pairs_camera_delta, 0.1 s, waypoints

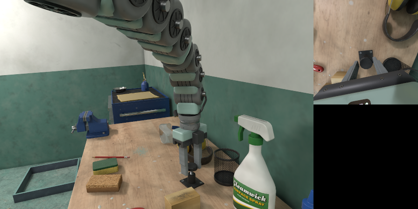R 116 211 692, 7 97 23, 80 -19 57, 51. Base. Camera 434, -7 -97 -23

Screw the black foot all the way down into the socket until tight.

position x=+0 y=-1 z=+0 rotation rx=-2.7 ry=-39.0 rz=-9.4 | base forward=+0 left=+0 turn_left=+0.0
